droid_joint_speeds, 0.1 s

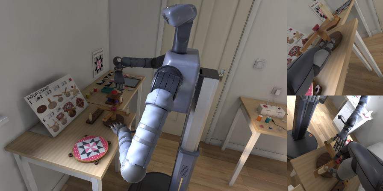R joints 47 53 -52 100 103 -90 -81, 426 -223 1066, 1 1 -100, -50 86 0, 13, tips 15 27 124, 15 67 125, 7 43 74, -10 40 66, -21 39 60. L joints 10 41 -68 110 5 -25 24, 329 29 863, 16 -22 -96, -55 79 -27, 28, tips 56 -104 74, 26 -144 97, 4 -150 106, -17 -144 98, -40 -124 84. Torso joints 871. Base. Camera 23 831 1650, 19 -86 -48, -96 -26 8

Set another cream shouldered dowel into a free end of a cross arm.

[-0.06, -0.04, -0.03, -0.11, -0.06, 0.03, -0.11, 0.87, -0.003, 0.014, -0.005, 0.002, -0.017, 0.001, 0.000, 0.000, 0.000, 0.000, 0.000, 0.000, 0.000, 0.000, 0.000, 0.09, -0.15, -0.05, -0.17, 0.04, 0.01, -0.03, 0.71, 0.000, 0.000, 0.000, 0.000, 0.000, 0.000, 0.000, 0.000, 0.000, 0.000, 0.000, 0.000, 0.000, 0.000, 0.000, -0.002, 0.000, 0.000, 0.00]
